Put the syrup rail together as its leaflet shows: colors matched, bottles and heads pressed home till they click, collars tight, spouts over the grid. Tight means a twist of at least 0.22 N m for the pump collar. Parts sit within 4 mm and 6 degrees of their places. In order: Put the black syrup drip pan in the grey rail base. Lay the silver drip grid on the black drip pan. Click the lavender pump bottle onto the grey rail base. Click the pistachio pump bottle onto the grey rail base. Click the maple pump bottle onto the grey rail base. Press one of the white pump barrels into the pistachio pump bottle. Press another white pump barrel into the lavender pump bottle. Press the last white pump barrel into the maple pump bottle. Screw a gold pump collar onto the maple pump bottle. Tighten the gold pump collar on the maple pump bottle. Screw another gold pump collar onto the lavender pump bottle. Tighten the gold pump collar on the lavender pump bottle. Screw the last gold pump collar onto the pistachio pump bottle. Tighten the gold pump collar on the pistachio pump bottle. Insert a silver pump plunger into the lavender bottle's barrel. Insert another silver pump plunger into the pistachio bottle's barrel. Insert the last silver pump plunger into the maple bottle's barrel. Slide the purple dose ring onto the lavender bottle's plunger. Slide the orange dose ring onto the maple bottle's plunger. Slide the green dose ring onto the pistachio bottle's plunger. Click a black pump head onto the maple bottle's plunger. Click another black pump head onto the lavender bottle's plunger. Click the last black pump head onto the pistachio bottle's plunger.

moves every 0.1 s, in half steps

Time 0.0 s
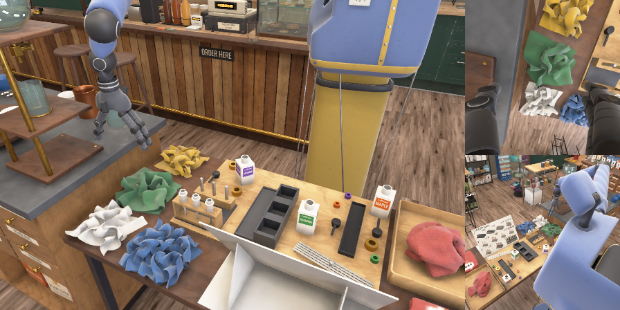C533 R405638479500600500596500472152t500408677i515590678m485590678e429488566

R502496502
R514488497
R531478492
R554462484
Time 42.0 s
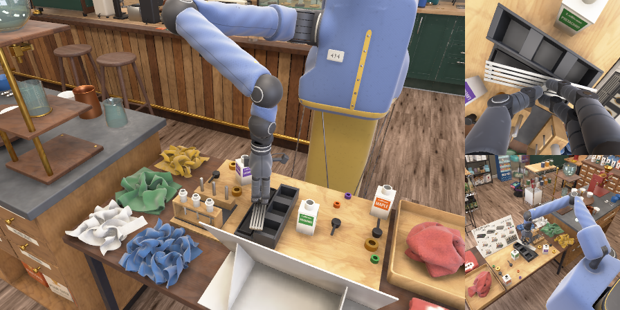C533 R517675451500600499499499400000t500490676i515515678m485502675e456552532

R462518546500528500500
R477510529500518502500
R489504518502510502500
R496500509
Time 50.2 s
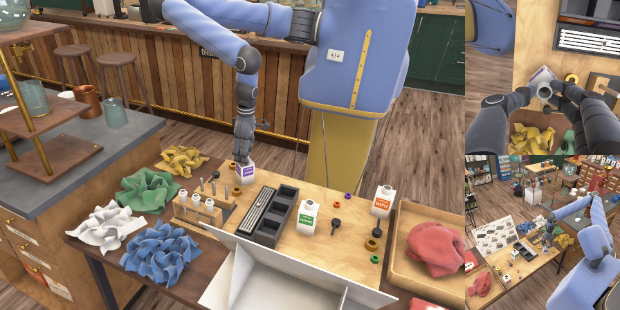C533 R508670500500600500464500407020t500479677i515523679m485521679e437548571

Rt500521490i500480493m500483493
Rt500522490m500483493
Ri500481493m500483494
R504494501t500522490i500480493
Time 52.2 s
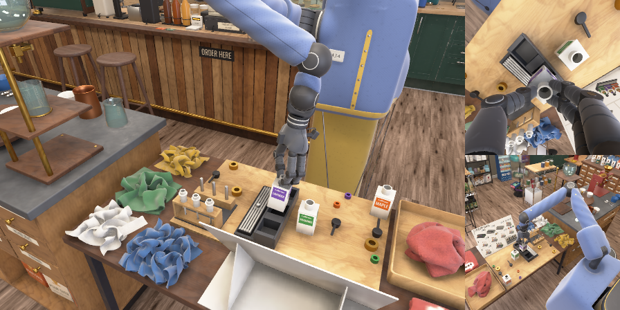C533 R537655449486599494535499406015t500481676i515521678m485518677e476524520

R502508502498500500500
hold
hold
hold
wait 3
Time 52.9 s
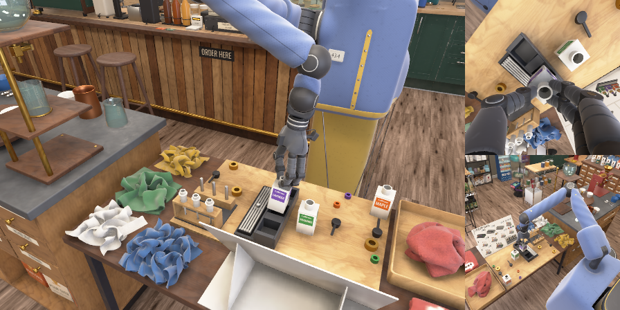C533 R537656449486599493535498406015t500481676i515521678m485518677e476525520

R504504499500504500500
R504510499498506500500
R502510500498506500500
R502504502
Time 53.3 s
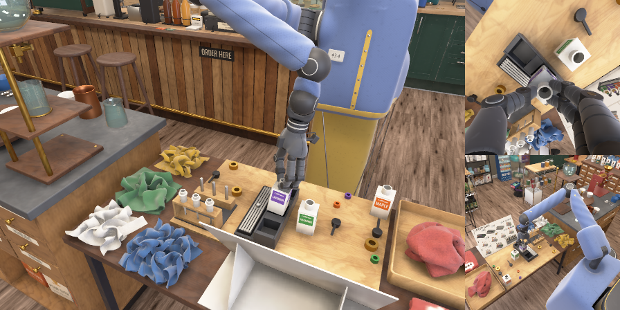C533 R537658449486599493531498405015t500481676i515521678m485518677e476527519

R507498503
R513496504
R515496505
R513498506
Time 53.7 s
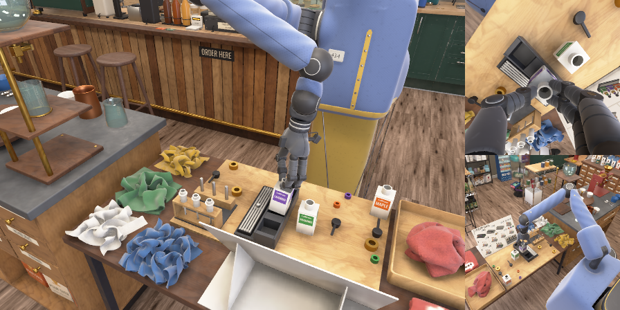C533 R539658449486599493531498405015t500481676i515521678m485518677e476527518

hold
R504500501
R502504500
R500508500502500498500
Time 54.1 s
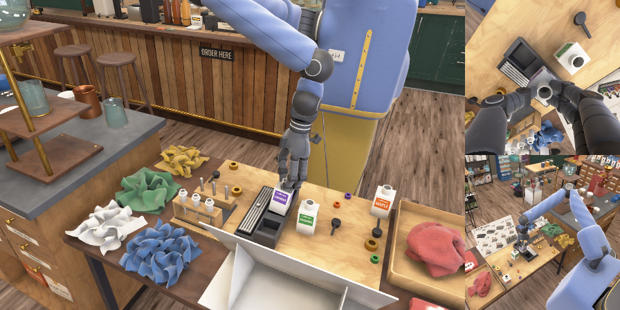C533 R539659450486599493531498405015t500481676i515521678m485518677e477527518

R485512495506500487500
R472514491508500476500
R474510493507502480500
hold
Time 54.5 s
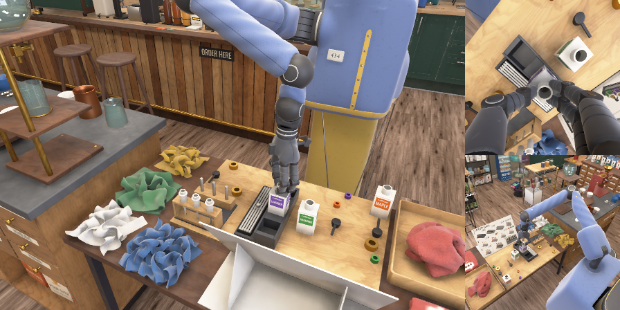C533 R535662448498600498531498405015t500481676i515521678m485518677e469533523

hold
hold
hold
hold
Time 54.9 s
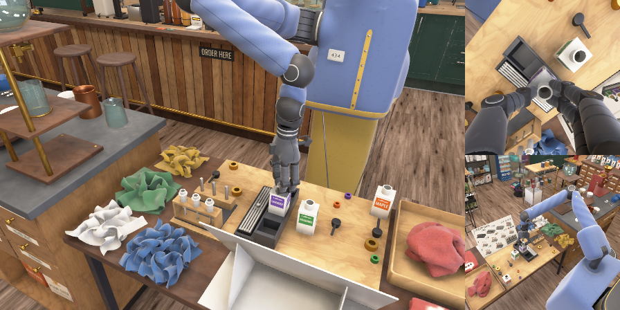C533 R535661448498600498530498405015t500481676i515521678m485518677e469533523

R498512500500500498500e496510501
R498524498501500496500e492520499
R500528500e491524498
R502524500e495522495
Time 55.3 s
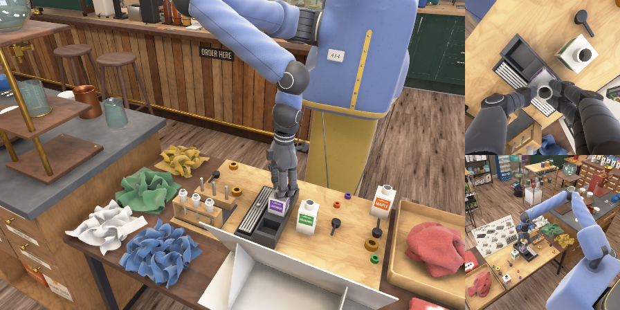C533 R535667448500600498531498405015t500481676i515521678m485518677e468536522

R502520502e497518494
R502516502
R502516502
R502520502
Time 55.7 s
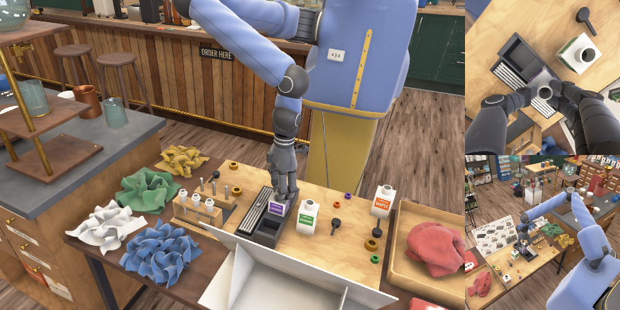C533 R535669448500600498530498405015t500482675i515521677m485518677e468538522

hold
hold
R504506501
R504496501
R504492501
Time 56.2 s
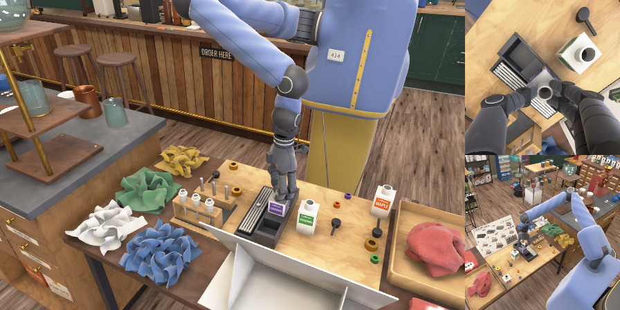C533 R535668448500600499530499405015t500482675i515521677m485518677e468538522

R504490501
hold
R504490501
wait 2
R504494501t500515494i500487496m500489496
R504496501t500499500i500499500m500499500
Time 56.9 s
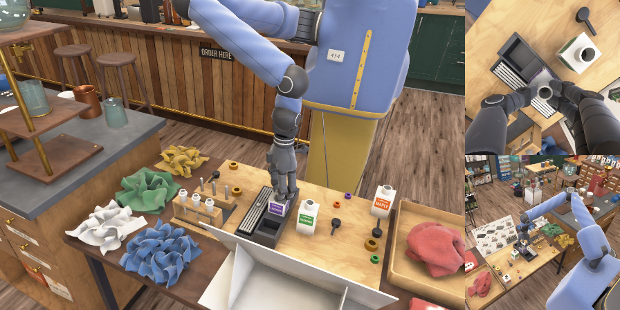C533 R535668448500600498530498405016t500481676i515521678m485518677e468538522

Rt500499500i500501500m500501500
Rt500498500i500502500m500502500
Rt500497499i500503499m500503499
Rt500491500i500508500m500509500
Rt500490501i500510500m500511500
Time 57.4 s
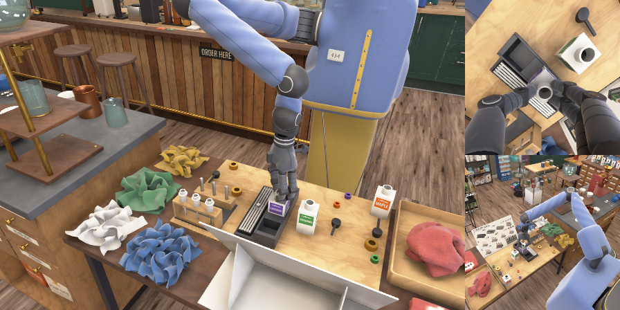C533 R535668448500600498530498405026t500476675i515525678m485523677e468538522

R502498502i500505500m500510500
Rm500504500
R502494502i500499500
R504476499t500498500m500499500
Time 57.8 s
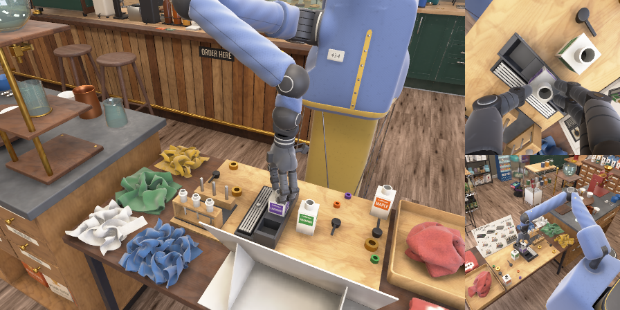C533 R535668448500600498530498405040t500469676i515531678m485532678e468538522

R509458496500498500500e507476505
R528450489500496500500e521470492
R549456479502494500500e536476473
R571474467502492500500e550490452
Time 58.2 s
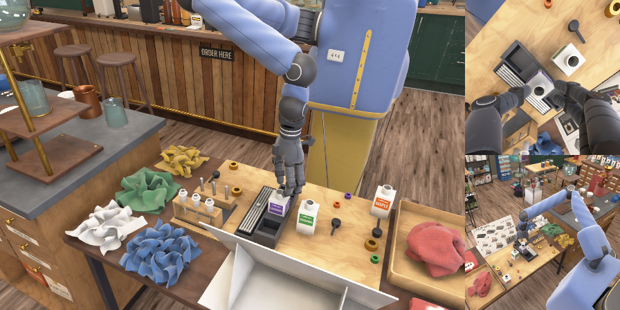C533 R540659445500600498533498406041t500468676i515530678m485531678e472532520

R582494460502490502500e560502440
R573504466502490502500e555508445
R555504478502492500500e538508463
R536500487
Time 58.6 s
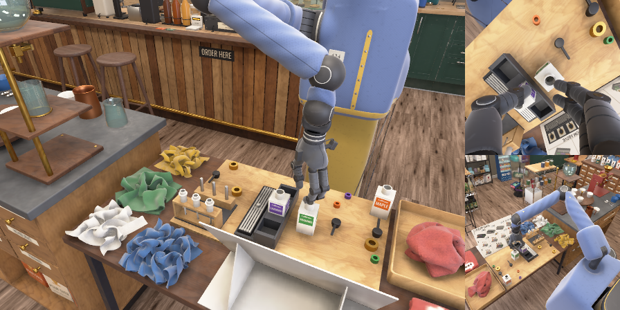C533 R554659438500600500539501408041t500468676i515530678m485531678e483532510

R521500492500496500500
R511498496
R506498499
hold
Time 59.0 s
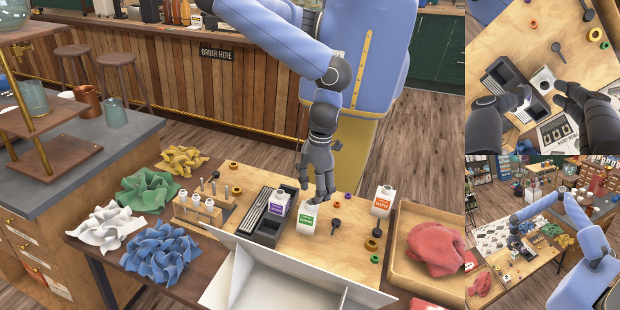C533 R557660437500600501541501409041t500468676i515530678m485531678e486532508

hold
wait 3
R502510502498502500500
R502524500
R502532500
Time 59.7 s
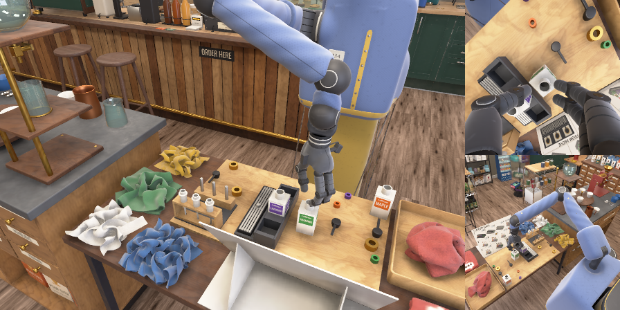C533 R557662437500600500540500408041t500468676i515530678m485531678e485534507

R502528500
R502526502
R502524502t500504500i500496500m500497500
R502516502m500496500e497512496
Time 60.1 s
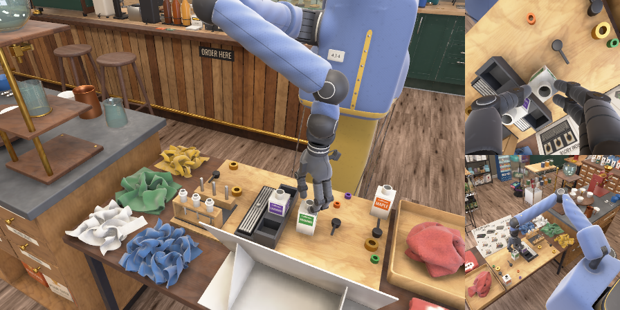C533 R557668437500600500540500408039t500468676i515530678m485531678e485538506

R502506502t500504500i500496500e500504498
Rt500504500i500496500m500496500e498502500
Rt500504500i500496500m500496500
Rt500504500i500496500
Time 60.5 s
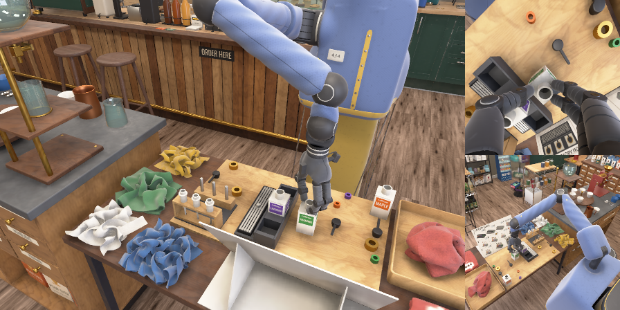C533 R557669437500600500540500408029t500474676i515525678m485526678e485538505

Rt500504500i500496500m500496500
Rt500504500i500496500
R502498502500500500500t500504500i500495500m500496500
Rt500504500i500499500m500496500
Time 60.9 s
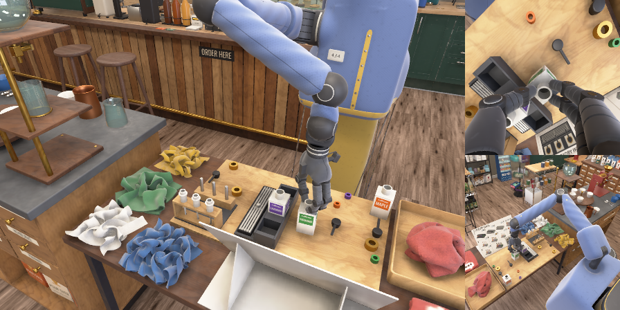C533 R557669437500600500540500408021t500478676i515521678m485522678e485538505

Rt500499500i500501500m500500501
Rt500510496i500491497m500493498
Rt500521491i500482493m500484494
Rt500521490i500482493
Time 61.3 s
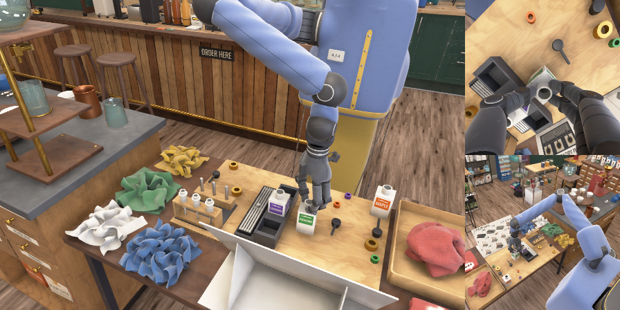C533 R556670437500600500540500408017t500480676i515520678m485521678e485538505

Rt500521491i500483494m500484494
R502494500
R502476500t500520492
R502450502i500482494
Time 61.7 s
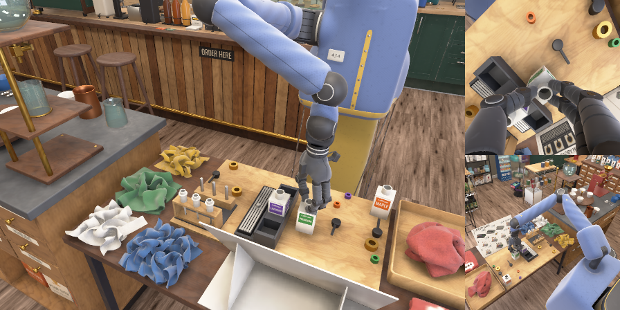C533 R556668437500600500540500408017t500481675i515520678m485521678e485538506

R500420500e500454520
R494400499t500521491i500481493m500483494e501440526
R479388494499502504500t500524489i500479491m500480492e500434533
R461394489497502507500t500527487i500477490m500478491e498438535
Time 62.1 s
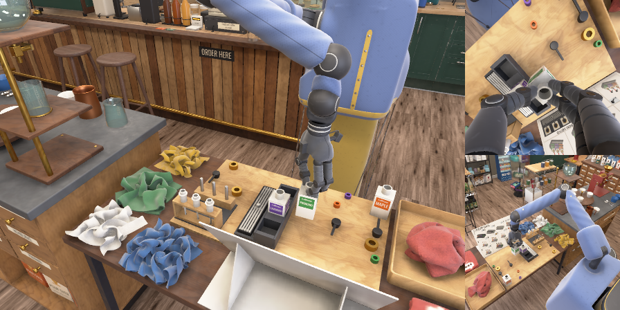C533 R554649437499600499539499408016t500481676i515519678m485520678e484525512

R438416481496504509500t500528486i500476489m500477490e496450533
R418444476496506511500e493466528
R414480475494506513500
R423512478494504513500
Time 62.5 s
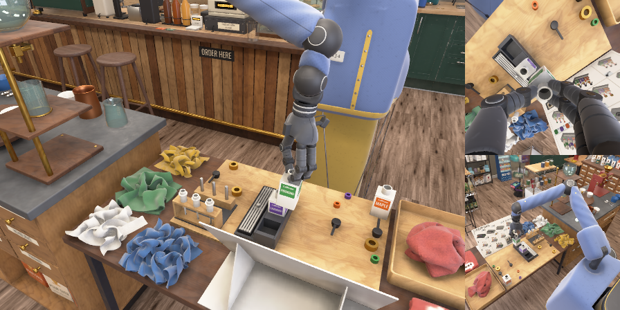C533 R538637432492600495536498407016t500481676i515519678m485520677e482517518

R444550484496502509500
R463572488497502507500e489542484
R481574495e492542481
R496556499e495534485
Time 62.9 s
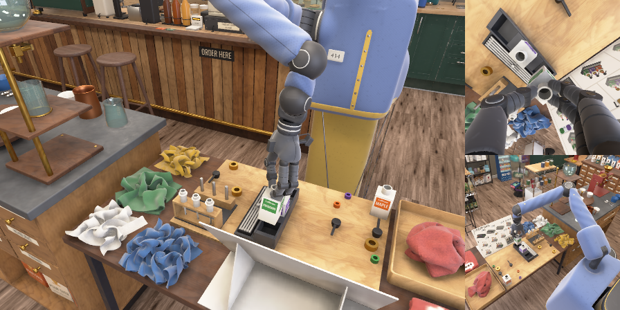C533 R528650429488599494535498406016t500481676i515519678m485520677e480524516

R500536502498500502500
R503522504
hold
hold
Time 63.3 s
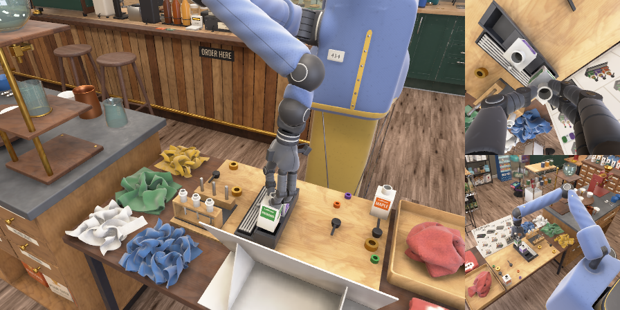C533 R528656429487599493535498406016t500481676i515519678m485520677e480527515

R502498500
hold
hold
R504496501
hold
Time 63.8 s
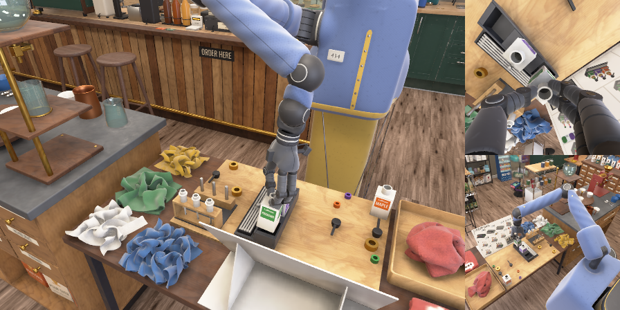C533 R528656429487599493535498406016t500481676i515519678m485520677e480527515

hold
hold
R505504503498500502500
R507510505496500503500
R507510505498500502500
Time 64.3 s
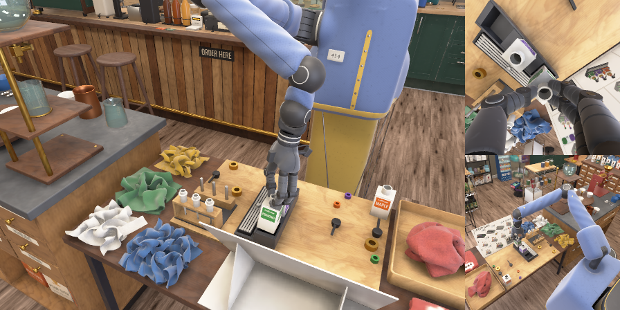C533 R529657429486599492535497406016t500481676i515519678m485520677e480528514

R504504501
R509500502
R513498504
R513498506
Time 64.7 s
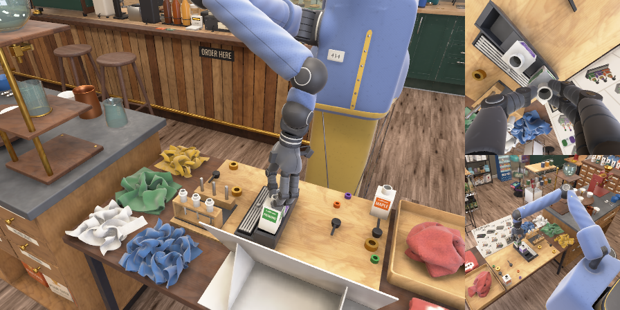C533 R530658430486599492535497406016t500481676i515519678m485520677e481528514

R513498506
hold
R504500501
R502504502
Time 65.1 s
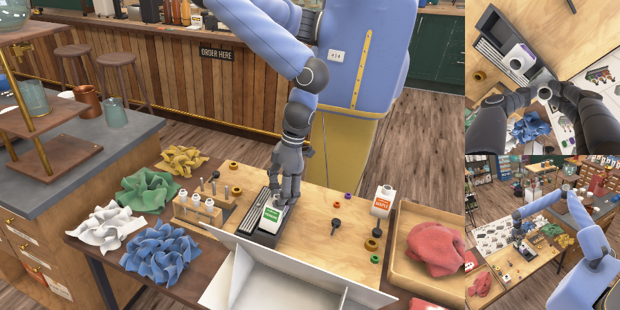C533 R531658430485599492535497406016t500481676i515519678m485520677e481528513

R500508500500500498500
R485510495504500487500
R472512489508500478500
R474508493507502482500
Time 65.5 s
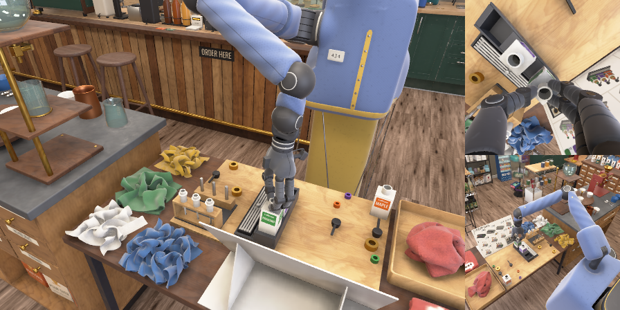C533 R527661429495600495534497406016t500481676i515519678m485520677e476533516

Rt500526488i500478491m500479491
R504496501500500498500t500520491i500482493m500483493
R506494501t500519492i500483494m500484494
R502498502
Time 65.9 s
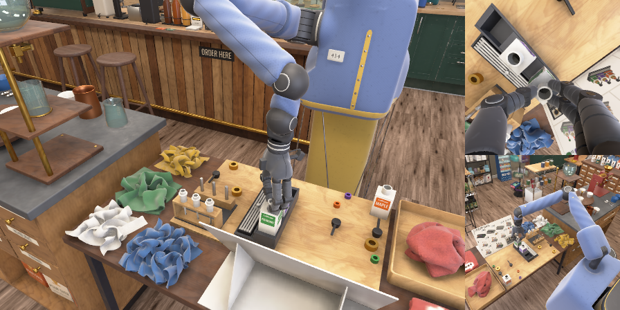C533 R527661429497600496534497406016t500481676i515519678m485520677e474534517

R498512500502500498500e499510496
R496524499501500496500
R498526498
R502524500
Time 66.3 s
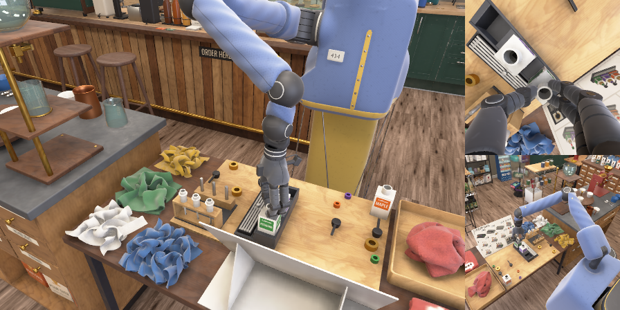C533 R526666428499600497534497406016t500481676i515519678m485520677e474537516

R504520501500500500500t500522490i500480492m500481493
R504518501t500525488i500478491m500479491
R502514502t500528486i500476490m500477490
R502520502
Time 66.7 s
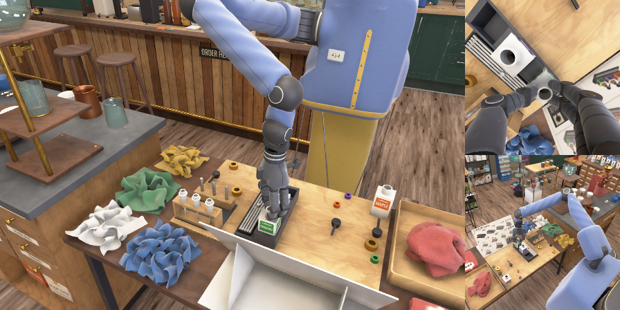C533 R526668428499600497534497406016t500482675i515519678m485521677e474539515

Rt500528486m500477491
R505516503
R505506503
R505496503
R505492503
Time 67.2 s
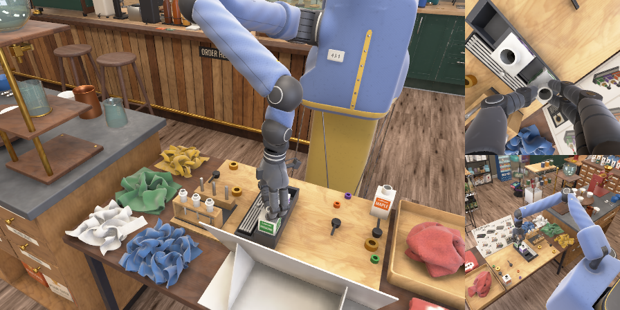C533 R526668428499600497534497406016t500482675i515519678m485521677e473539516

R505490503
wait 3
R505494503t500515494i500488496m500488496
R505496503t500499500i500499500m500499500
Rt500498500i500501500m500501500
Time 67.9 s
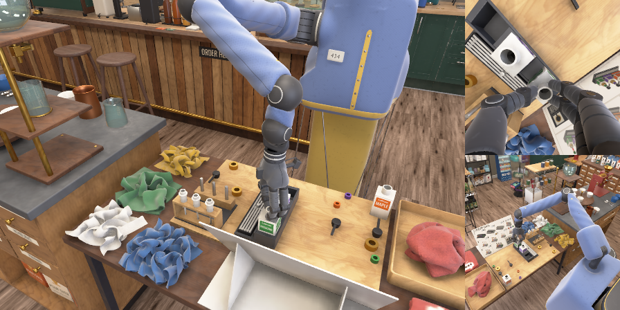C533 R526668428499600497534497406017t500481676i515520678m485522678e473539516

Rt500497500i500502500m500502500
Rt500497499i500503499m500503499
R504498501t500492500i500508499m500507499
Rt500491501i500509500m500509500
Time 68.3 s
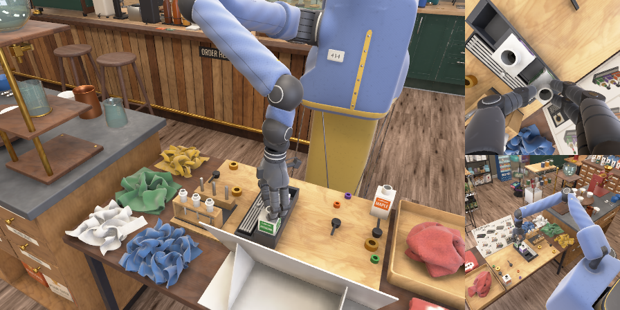C533 R526668428499600497534497406026t500476675i515524678m485526678e473539516

Rt500492501i500506500
R502494502m500502500e504496497
R507476503t500497501m500499500e504486501
R517458505e507478503
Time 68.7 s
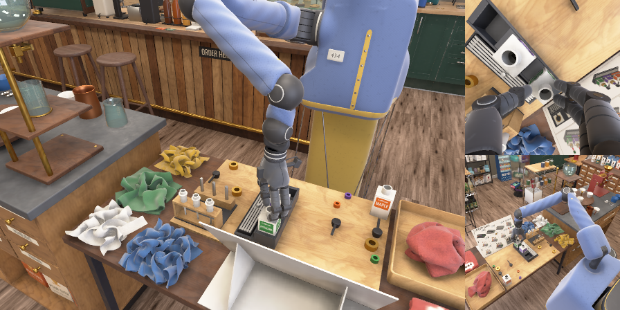C533 R526667429499600497534497406040t500469676i515530678m485532678e474537516

R547458512500502500500e513482496
R579470522e525488481
R605484529502502500500e535496469
R622492532502502500500e542500462
